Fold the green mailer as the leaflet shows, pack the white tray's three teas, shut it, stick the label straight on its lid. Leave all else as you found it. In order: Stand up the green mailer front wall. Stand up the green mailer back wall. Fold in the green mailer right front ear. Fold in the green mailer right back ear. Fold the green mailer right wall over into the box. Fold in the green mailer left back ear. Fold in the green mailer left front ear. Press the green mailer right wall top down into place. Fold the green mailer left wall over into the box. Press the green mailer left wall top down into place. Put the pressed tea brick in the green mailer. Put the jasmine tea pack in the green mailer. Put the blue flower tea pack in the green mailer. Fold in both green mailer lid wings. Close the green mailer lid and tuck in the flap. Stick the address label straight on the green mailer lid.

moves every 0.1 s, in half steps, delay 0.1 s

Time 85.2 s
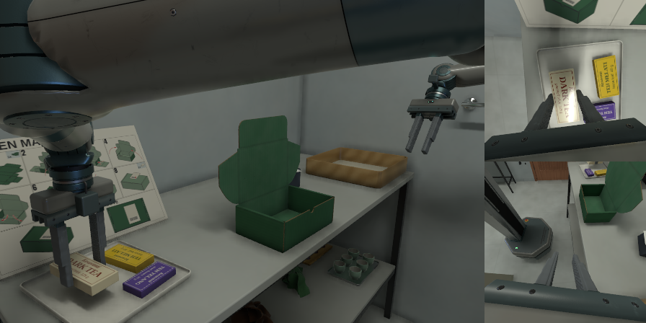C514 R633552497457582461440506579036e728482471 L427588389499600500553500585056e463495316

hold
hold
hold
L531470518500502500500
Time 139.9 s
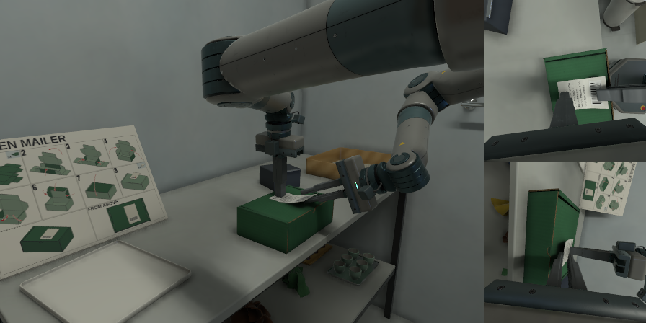C514 R542575461431542559468409527012e630507484 L528579474506599508576501435000e497496389

R563464495e575514516 L526472476
R578462530e608490528 L546472459
R582462566e625460536 L548492458
R576462585501500502528e637450532 L536516469
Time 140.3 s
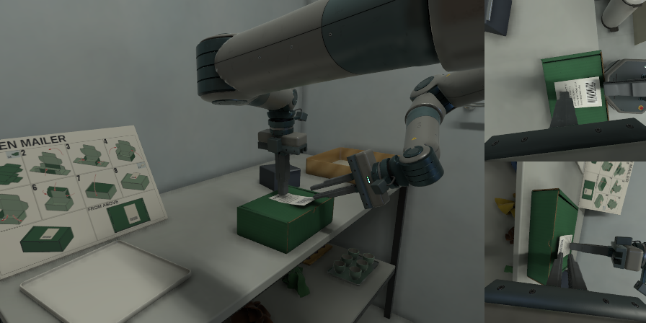C514 R550571461431543559468410528012e639509487 L531576471506599508576500435000e495495387

R566460597 L517530485
R557458601 L505532493
R552454604
R548456597e628448501 L500510496
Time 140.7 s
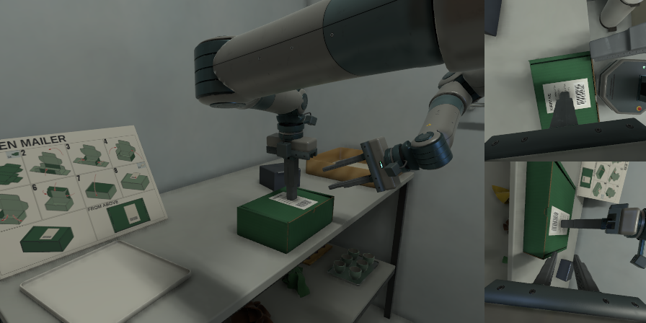C514 R561565476431542559468409527040e661500491 L535579468506599508576500435000e495496386

R534468572e597468496 L500494496
Re555490495 L505478493
L527472473
R500494500 L546472457e491484496
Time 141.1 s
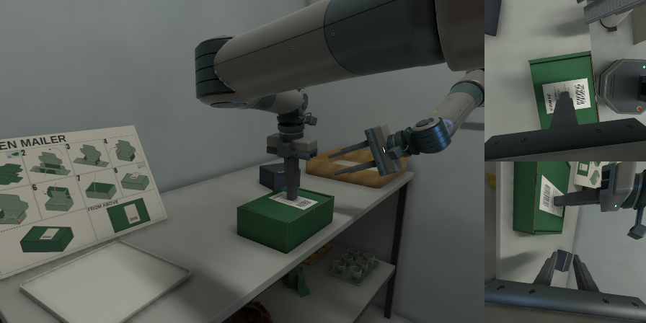C514 R568559489431542559468409528040e677493491 L535579468506599508576500435000e495496386

L546494457e493492495
L531516469e503510501
L517530485e504516500
L507532492e508522503
